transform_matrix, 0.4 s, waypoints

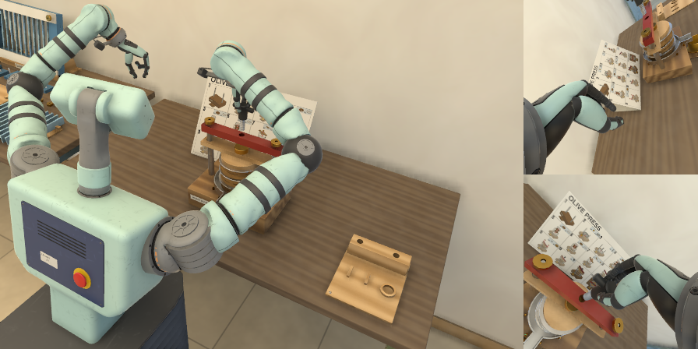R 551 -92 1134, -1 1 -100, 100 0 -1, 19, tips 13 23 104, 20 53 105, 5 55 105. L 579 303 1118, -1 0 -100, -65 76 1, 6, tips 13 -26 104, 13 -53 105, 6 -36 62. Base. Camera -354 -600 1720, 71 34 -62, 47 -88 5
right matrix: 0.001 1.000 -0.005 0.551 1.000 -0.001 0.007 -0.092 0.007 -0.005 -1.000 1.134; gripper: 0.019; thumb: 0.013 0.023 0.104; index: 0.020 0.053 0.105; middle: 0.005 0.055 0.105
left matrix: -0.760 -0.650 -0.009 0.579 -0.650 0.760 0.002 0.303 0.005 0.008 -1.000 1.118; gripper: 0.006; thumb: 0.013 -0.026 0.104; index: 0.013 -0.053 0.105; middle: 0.006 -0.036 0.062
base: 0.000 0.000 0.000

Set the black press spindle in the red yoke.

right matrix: 0.001 1.000 -0.005 0.551 1.000 -0.001 0.007 -0.093 0.007 -0.005 -1.000 1.134; gripper: 0.004; thumb: 0.013 0.037 0.100; index: 0.019 0.046 0.103; middle: 0.005 0.047 0.102
left matrix: -0.760 -0.650 -0.010 0.579 -0.650 0.760 0.002 0.303 0.006 0.008 -1.000 1.118; gripper: 0.007
